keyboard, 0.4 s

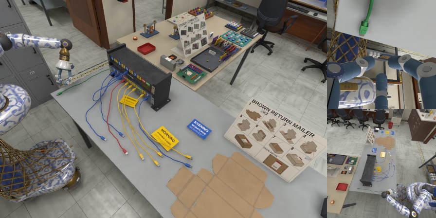R -621 846 889, -14 76 -64, 76 -33 -56, 22, tips 0 -20 147, 17 10 146, -16 10 146. Base. Camera 944, 6 77 64, 100 -8 0

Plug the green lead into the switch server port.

> a24 f38 w1 i1 e18 l1 x1
